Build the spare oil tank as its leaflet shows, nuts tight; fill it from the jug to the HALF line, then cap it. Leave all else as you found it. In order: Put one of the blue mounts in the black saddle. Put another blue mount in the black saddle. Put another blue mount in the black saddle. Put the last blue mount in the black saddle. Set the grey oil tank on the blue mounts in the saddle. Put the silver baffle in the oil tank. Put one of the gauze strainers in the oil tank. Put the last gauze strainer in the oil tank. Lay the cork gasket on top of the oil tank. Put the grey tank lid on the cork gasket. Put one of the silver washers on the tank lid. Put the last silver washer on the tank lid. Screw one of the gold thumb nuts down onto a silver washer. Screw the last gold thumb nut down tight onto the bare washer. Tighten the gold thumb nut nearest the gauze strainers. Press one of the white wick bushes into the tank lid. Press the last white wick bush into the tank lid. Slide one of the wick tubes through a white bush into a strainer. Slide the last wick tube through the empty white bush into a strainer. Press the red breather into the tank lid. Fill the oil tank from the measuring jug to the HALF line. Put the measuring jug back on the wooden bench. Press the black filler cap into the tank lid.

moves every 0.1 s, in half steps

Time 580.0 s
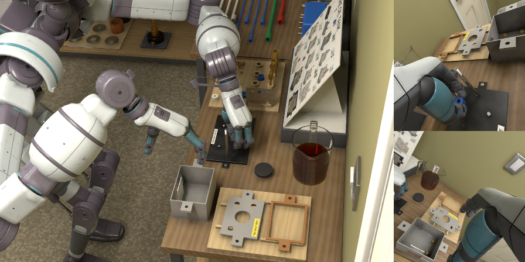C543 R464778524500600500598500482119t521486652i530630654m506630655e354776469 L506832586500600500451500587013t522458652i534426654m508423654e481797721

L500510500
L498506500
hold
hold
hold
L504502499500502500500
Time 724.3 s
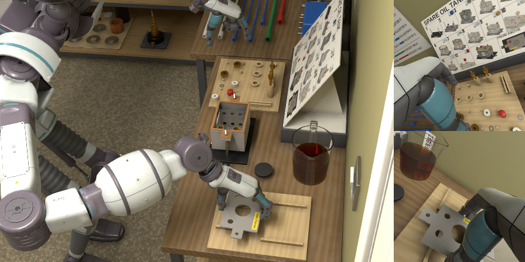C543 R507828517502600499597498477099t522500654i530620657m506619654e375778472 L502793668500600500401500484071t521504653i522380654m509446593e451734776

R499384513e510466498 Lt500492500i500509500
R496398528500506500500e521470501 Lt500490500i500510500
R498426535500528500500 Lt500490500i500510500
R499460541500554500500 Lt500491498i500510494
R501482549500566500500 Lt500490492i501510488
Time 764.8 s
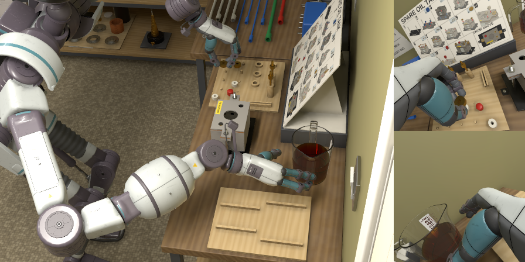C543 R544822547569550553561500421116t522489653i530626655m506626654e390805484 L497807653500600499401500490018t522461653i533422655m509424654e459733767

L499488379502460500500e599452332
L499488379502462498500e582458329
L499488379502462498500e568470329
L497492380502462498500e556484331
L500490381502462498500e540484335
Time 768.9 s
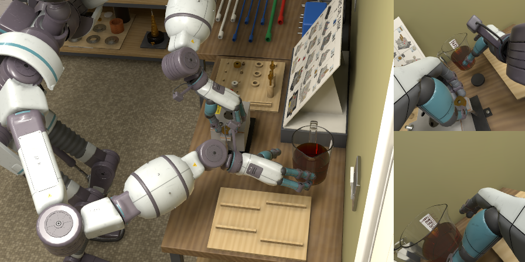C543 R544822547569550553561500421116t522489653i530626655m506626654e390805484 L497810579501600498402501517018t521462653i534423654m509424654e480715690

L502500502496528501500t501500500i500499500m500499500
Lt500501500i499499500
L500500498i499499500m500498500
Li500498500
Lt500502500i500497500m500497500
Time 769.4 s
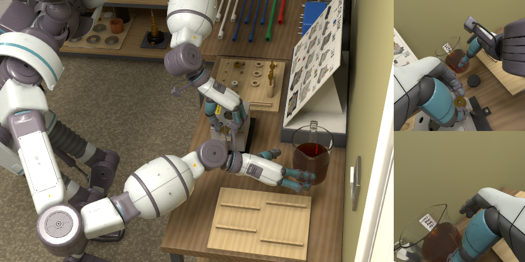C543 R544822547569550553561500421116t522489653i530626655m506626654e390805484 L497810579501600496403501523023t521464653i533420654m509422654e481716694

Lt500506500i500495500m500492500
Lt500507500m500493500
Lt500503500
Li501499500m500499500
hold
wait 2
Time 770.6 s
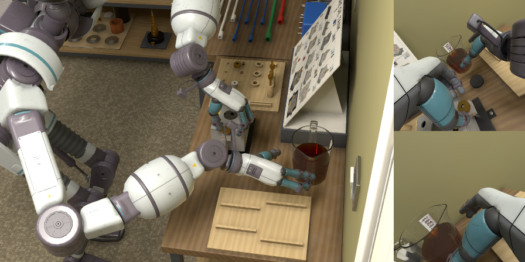C543 R544822547569550553561500421116t522489653i530626655m506626654e390805484 L501810580500600500403500522041t522476654i534415654m509415654e481717694

L528500514t500492499e499498513
L531500503500500500500t500490499e501504506
L531502491t502489499e503508497
L524502480t504489499
L514500472t506491499
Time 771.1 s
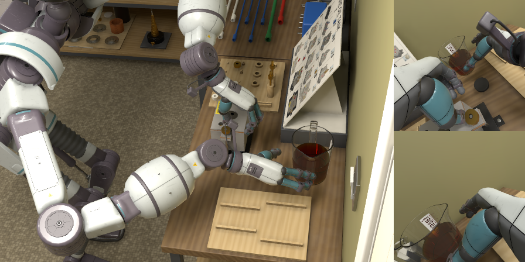C543 R544822547569550553561500421116t522489653i530626655m506626654e390805484 L508811580499600500403499523031t517466653i534415654m509415654e481717695

L503498469t507494500
L493500469t507499500
L486502473t506503501
L479502480t504506501
L473502490t502508501e496492484
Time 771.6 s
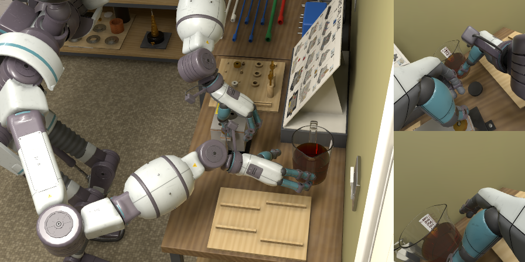C543 R544822547569550553561500421116t522489653i530626655m506626654e390805484 L506811573500600500403500523027t526462652i534415654m509415654e482718689

L471500498t499508501e494486493
L471500509t498509501
L477500517t496509501
L485500526t495507501
L495500530t494505501
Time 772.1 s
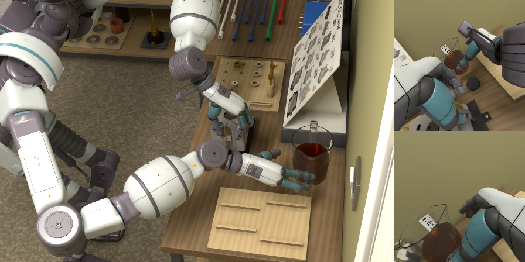C543 R544822547569550553561500421116t522489653i530626655m506626654e390805484 L501811575500600500403500522036t526471653i534415654m509415654e481716690

L505500530t493502501
L514500527
L523500519t495496499
L527500510t498495499
L529500502t500493499e500502502
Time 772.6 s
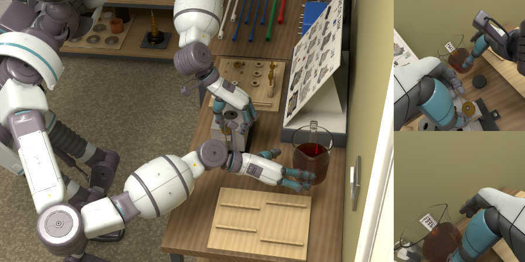C543 R544822547569550553561500421116t522489653i530626655m506626654e390805484 L504811581500600500403500523041t518476654i534415654m509415654e481717695

L529500493t502492499e501502496
L523500483t503491499e501500485
L515500474t505491499
L505500470t508492499
L495500468t509496500
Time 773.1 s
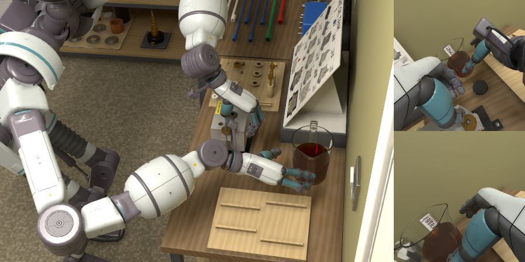C543 R544822547569550553561500421116t522489653i530626655m506626654e390805484 L509811577499600500403499523027t517462651i534415654m509415654e481718692

L485502471t509501501
L476502477t507505501
L471502488t505507502
L469502499t502509502e496492493
L474502510t500509502e497492503
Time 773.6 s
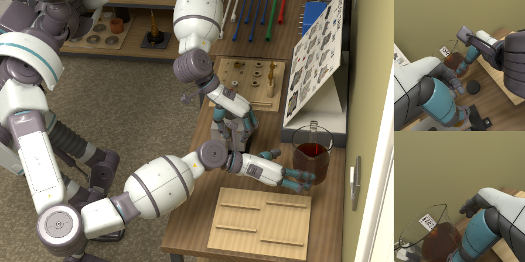C543 R544822547569550553561500421116t522489653i530626655m506626654e390805484 L503811573500600500403500523030t528465653i534415654m509415654e481718688

L477502517t497509501e496490511
L485500524t495507501
L494498528t494504500
L504500528t494501500
L514500526t494499499
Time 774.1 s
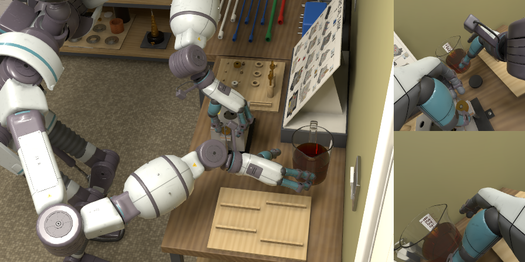C543 R544822547569550553561500421116t522489653i530626655m506626654e390805484 L501811579500600500403500522041t522476654i534415654m509415654e481716692

L523500519t496496499
L527500512t497494499
L529500502t498492499
L529500491t501491499e500500492
L524500480t503491499
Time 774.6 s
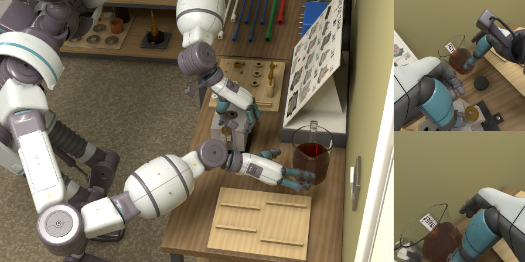C543 R544822547569550553561500421116t522489653i530626655m506626654e390805484 L506811581500600500403500523039t516474653i534415654m509415654e481718695

L517500474t505491499
L505500470t507493500
L495502470t508497500
L493502477t508501501
Lt506505501
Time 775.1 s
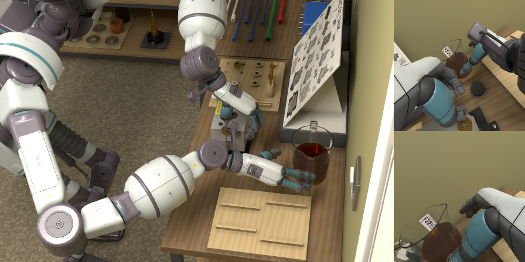C543 R544822547569550553561500421116t522489653i530626655m506626654e390805484 L508811575500600500403499523026t522462652i534415654m509415654e482718690

Lt504507502
Lt502508502
Lt501509502
L493502495t499509501
L483502489t498510501
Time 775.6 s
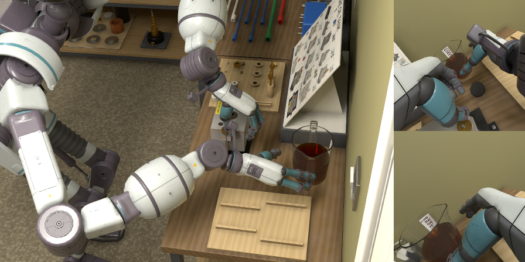C543 R544822547569550553561500421116t522489653i530626655m506626654e390805484 L508811575500600500403500522029t525464653i534415654m509415654e482718690

L475502487t497511501
L468502493e496490491
L468502503t496512501
L473502514t494511501
L481500523t494508501
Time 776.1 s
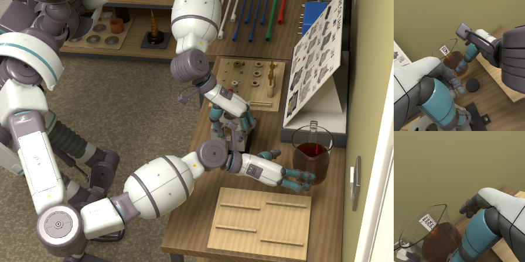C543 R544822547569550553561500421116t522489653i530626655m506626654e390805484 L501811574500600500403500522041t523476654i534415654m509415654e481717688

L490500527t494503500
L498500527t496499500
L508500525t498496500
L515500521t501494499e499496521
L522502514t503493499
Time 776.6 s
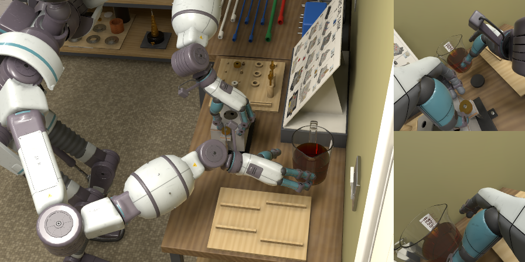C543 R544822547569550553561500421116t522489653i530626655m506626654e390805484 L502811580500600500403500523041t519476654i534415654m509415654e481717694

L526500506t503492499
L528502498t503491499
L528500487t504490499
L523500476t505490499
L512500471t507491499
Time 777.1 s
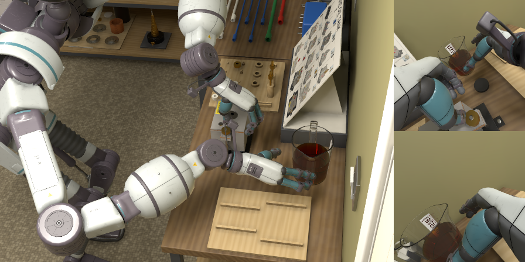C543 R544822547569550553561500421116t522489653i530626655m506626654e390805484 L509811579500600500403500523031t518466652i534415654m509415654e481718694

L501502467t508495500e499498467
L489502468
L480502474t505503501
L476502483t503506501
L472502494t501507501
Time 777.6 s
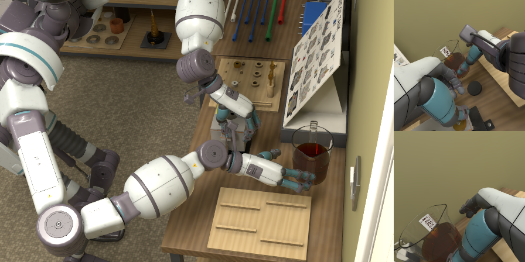C543 R544822547569550553561500421116t522489653i530626655m506626654e390805484 L505811573500600500403500523027t526462652i534415654m509415654e481718688

L474500502t499508501
L474500512t497509502
L480500521t495509501
L488500527t494507501
L498500529t493505500e498492525
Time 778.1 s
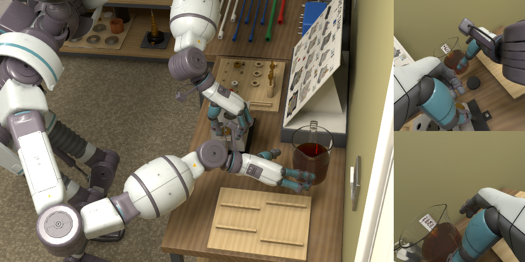C543 R544822547569550553561500421116t522489653i530626655m506626654e390805484 L500811577500600500403500522038t525473654i534415654m509415654e481717690

L509500529t493501500e498494525
L518500525t494498500e499498523
L524502517t497496499e500502518
L528500506t499494499
L528500498t501494499
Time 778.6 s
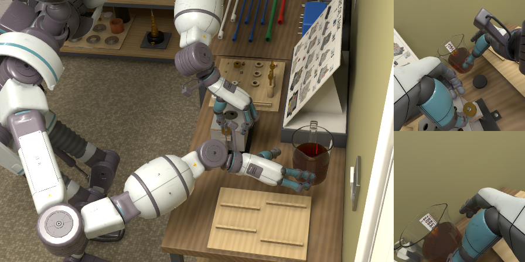C543 R544822547569550553561500421116t522489653i530626655m506626654e390805484 L505811581500600500403500523040t517475653i534415654m509415654e481717695

L526500488t503493499
L520500479t504492499
L510500471t506492500
L501500467t508494500
L490502467t509498501e499498469
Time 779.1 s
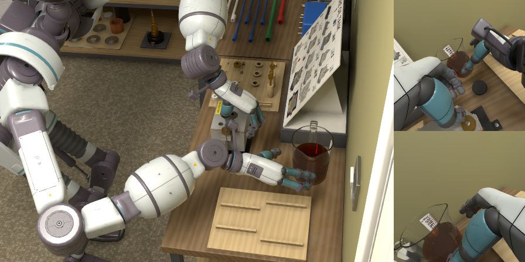C543 R544822547569550553561500421116t522489653i530626655m506626654e390805484 L509811576499600500403499523027t518462652i534415654m509415654e482718692

L482502473t508503501
L473500481t506506501
L470500493t503507501
L470502503t501509502
L474502512t498509502
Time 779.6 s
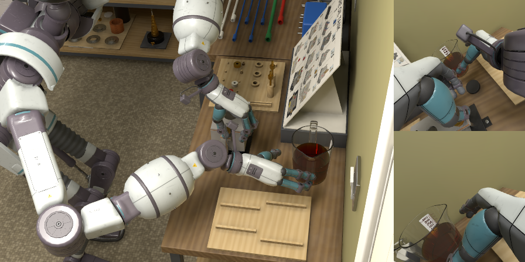C543 R544822547569550553561500421116t522489653i530626655m506626654e390805484 L503811573500600500403500522030t528465653i534415654m509415654e481718688

L480502519t496509501
L487500525t494507500e497490521
L488500527t493505500
L482500521t493501500
L482500510t494498500
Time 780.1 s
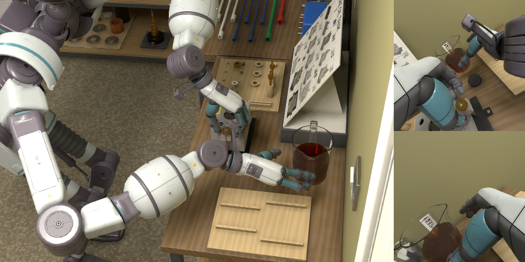C543 R544822547569550553561500421116t522489653i530626655m506626654e390805484 L498811579500600500403500522039t521474654i534415654m509415654e481716692

L488500501t499496500
Lt501496499
hold
hold
L503464522500504500500e491480533
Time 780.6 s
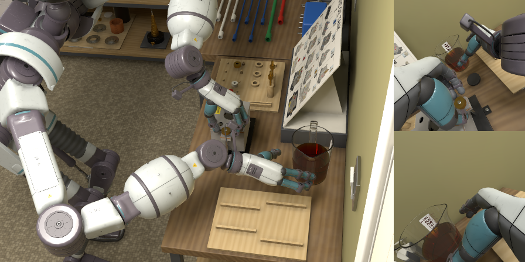C543 R544822547569550553561500421116t522489653i530626655m506626654e390805484 L497811579500600500403500523035t521470653i534415654m509415654e481716692

L505432548500512500500t501495500i499502500m500502500e482464572
L509438582500520500500t501500500i500501500m500501500e479472614
L512476606500526500500t501499500i500501500m500501500e482502637
L515500620500530502500t500501500e477518651
L517504619500530502500i500499500e469522651
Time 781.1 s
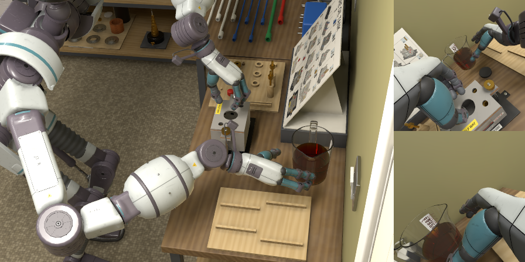C543 R544822547569550553561500421116t522489653i530626655m506626654e390805484 L500802602500600500409500542032t522468653i534416654m509416654e476713720

L515504618500530502500e460526649
L513504618500530502500e452532642
L513502618498530502500
L515502618498530502500e443568638
L515504618500530502500
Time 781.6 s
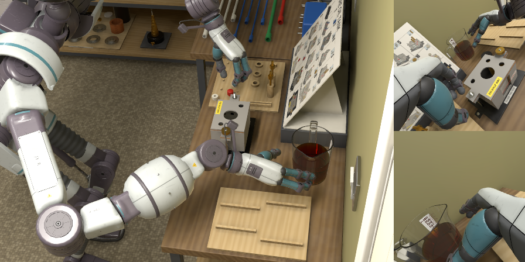C543 R544822547569550553561500421116t522489653i530626655m506626654e390805484 L503802632500600500424500565032t522468653i534415655m509416654e463723757

L515506620500530502500
L515504618500530500500
L515502618500528502500e421544594
L515502618500528502500e422542581
L514502616500530502500e426548572
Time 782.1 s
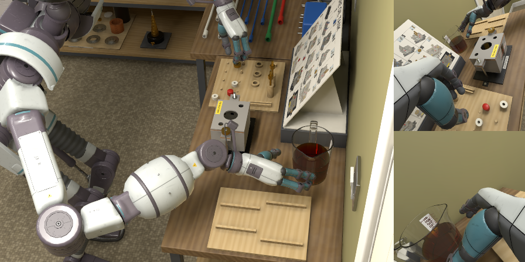C543 R544822547569550553561500421116t522489653i530626655m506626654e390805484 L506803662501600499444501583032t522468653i534415655m509416654e444737784

L515506618500530502500e432548561
L514508616500530502500e436540552
L512522608500530502500
L512542596502528502500
L509568566
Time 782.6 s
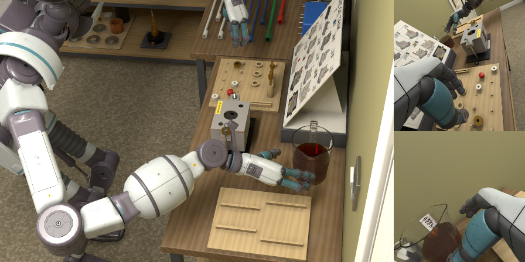C543 R544822547569550553561500421116t522489653i530626655m506626654e390805484 L509809689501600499466501594032t522468653i534415655m509416654e428749797

L506586534503506503500
L500596510e506518499
L500592502e511514495
L500560500e507506496
L500526500
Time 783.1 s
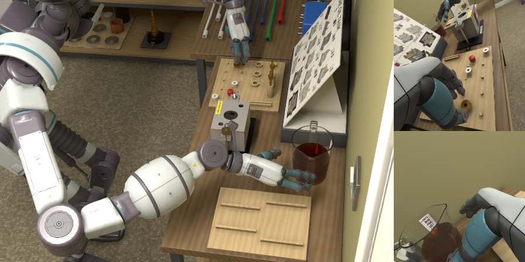C543 R544822547569550553561500421116t522489653i530626655m506626654e390805484 L509829692499600500467500594032t522468653i534415655m509416654e428754797

L500504500500500498500
hold
hold
hold
L500514498
L499528496
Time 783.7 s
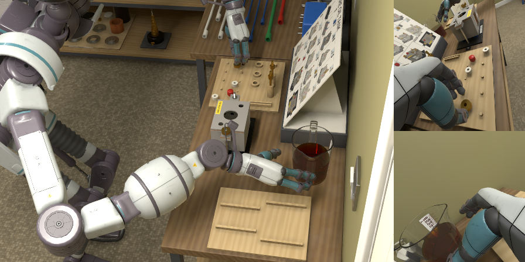C543 R544822547569550553561500421116t522489653i530626655m506626654e390805484 L509830692500600500467500594032t522468653i534415655m509416654e428754797

L499534496
L500530498
L500520500
L500512502
hold
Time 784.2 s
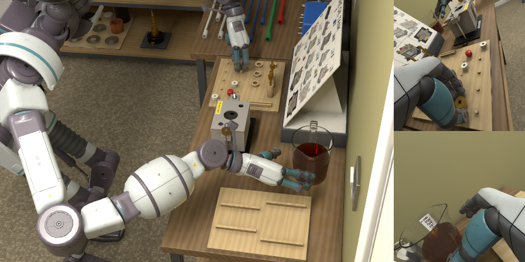C543 R544822547569550553561500421116t522489653i530626655m506626654e390805484 L509837691500600500467500594032t522468653i534415655m509416654e430755796

L500502500
hold
Lt500498500i500503500m500503500
Lt500496500i500505500m500504500
Lm500504500
Lt500497500i500505500m500504500
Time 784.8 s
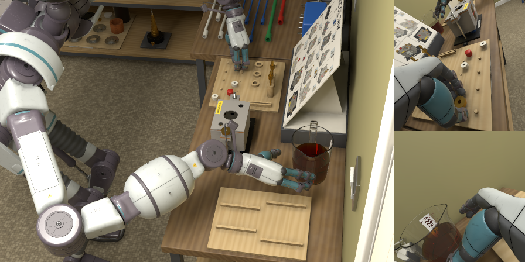C543 R544822547569550553561500421116t522489653i530626655m506626654e390805484 L509837691500600500467500594026t522465653i534419655m509419654e430756796

Lt500497500i500505500m500504500
Li500505500m500504500
Lt500502500i499500500m500505500
Lt500498500i499502500m500501500
Lt501491498i499504499m500502499
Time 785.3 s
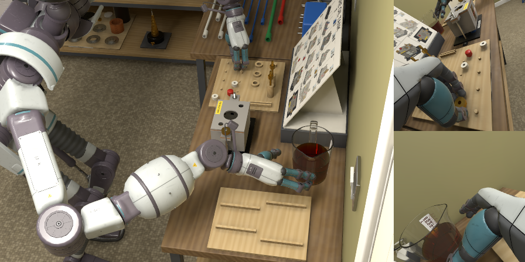C543 R544822547569550553561500421116t522489653i530626655m506626654e390805484 L509837691500600500467500594021t522465653i533423655m509424655e430756796

Lt501487497i500506498m500503498
L500486500
L500462500t500489497i499507498m500505498
L500452500t500489497
L498468500
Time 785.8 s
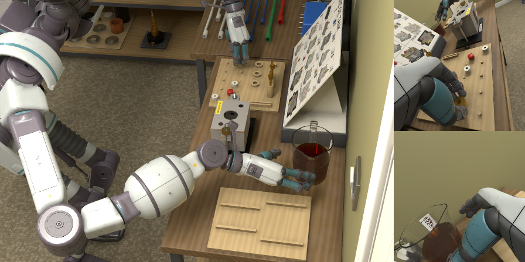C543 R544822547569550553561500421116t522489653i530626655m506626654e390805484 L509832691500600500467500594018t522462653i534424655m509424654e429755797

L500486500
hold
hold
hold
hold
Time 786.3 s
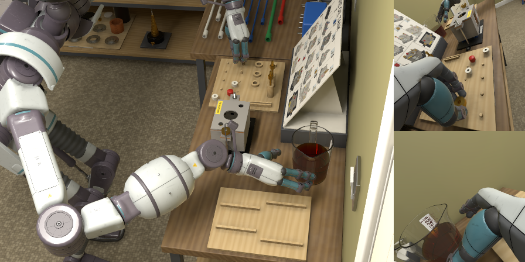C543 R544822547569550553561500421116t522489653i530626655m506626654e390805484 L509829692500600500467500594018t521462653i534424655m509424654e428755797

L499492476500478500500e505486495
L497482451500458500500e509476494
L494474438502448498500t501489497m499506498
L494476440502448498500t502486497i499508498m499507498
L494476438500448498500t502485496m499508497e534496478
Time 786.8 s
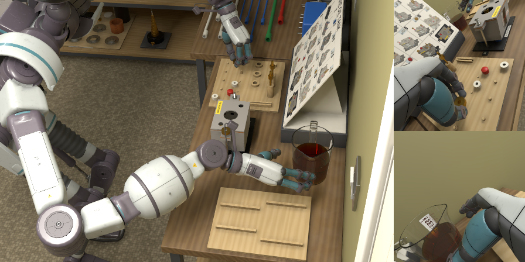C543 R544822547569550553561500421116t522489653i530626655m506626654e390805484 L508825679500600501435499576017t522462653i534425655m508424654e432750794

L496474437500448498500m500507497
L496476437500446498500i498508497
L496474437500446498500
L496474435499446496500e568470439
L496474437501446496500
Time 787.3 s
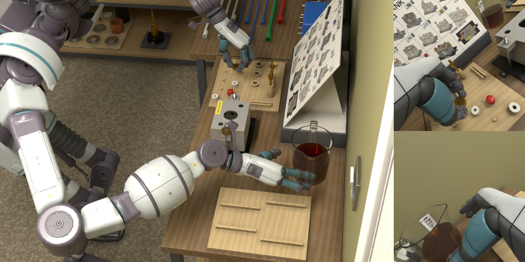C543 R544822547569550553561500421116t522489653i530626655m506626654e390805484 L508818664500600500408500538017t522462653i534425655m509425654e445746784

L496474437502446498500
L496474437502446500500
L496474435502446500500e581460397
L496474435502446500500e576456392
L494474436502448500500e570458384
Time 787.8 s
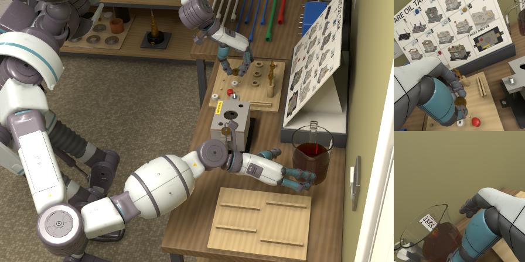C543 R544822547569550553561500421116t522489653i530626655m506626654e390805484 L507812648500600500400500491017t522462653i534425655m509425654e465737762

L494476438502448500500e563462379
L496476437504446499500e555452375
L496476437504446499500e548456376
L496474437502446500500e540466378
L494474438502446500500e530462378
